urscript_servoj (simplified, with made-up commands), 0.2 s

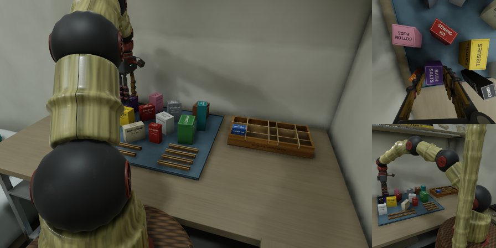R joints -13 46 16 52 0 65 -57, 790 182 81, 0 0 -100, -94 34 0, 48. Torso joints 143. Base. Camera -209 -159 515, 87 7 -49, 9 -100 1
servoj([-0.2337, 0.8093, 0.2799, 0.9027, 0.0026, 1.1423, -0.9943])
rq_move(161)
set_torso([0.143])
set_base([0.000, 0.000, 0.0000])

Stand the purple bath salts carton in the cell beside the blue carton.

servoj([-0.2341, 0.8100, 0.2782, 0.9011, 0.0018, 1.1459, -0.9935])
rq_move(169)
set_base([0.000, 0.000, -0.0001])
